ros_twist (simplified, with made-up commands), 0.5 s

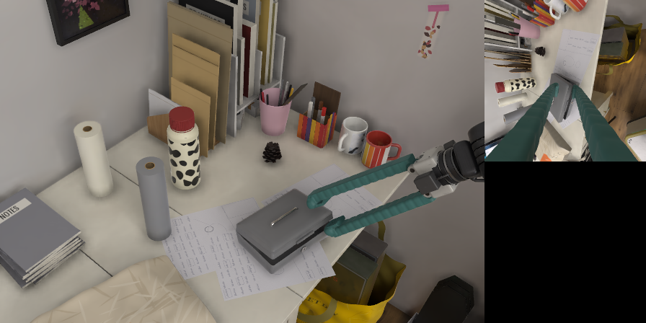R 743 41 93, 44 48 -76, -64 -43 -64, 48. Camera 57 437 946, 71 -20 -68, -25 -97 3

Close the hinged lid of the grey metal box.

twist: {linear: {x: -0.017, y: -0.009, z: -0.008}, angular: {x: 0.00, y: 0.00, z: 0.00}}
gripper: {position: 0.048}
